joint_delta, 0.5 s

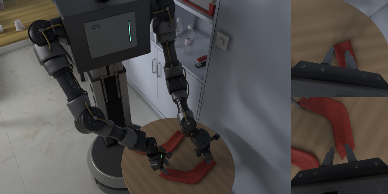R joints 48 -5 -112 52 -20 -21 82, 474 93 649, 28 39 -88, 80 -60 -1, 35. L joints 19 4 -18 57 30 -74 67, 513 310 648, 5 29 -96, 98 -18 -1, 35. Torso joints 815. Base. Camera 1042 -247 1818, -65 28 -70, 42 91 -3

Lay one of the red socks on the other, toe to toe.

R486477472433525541499481 L516487524438474549510479 T499 B500500500
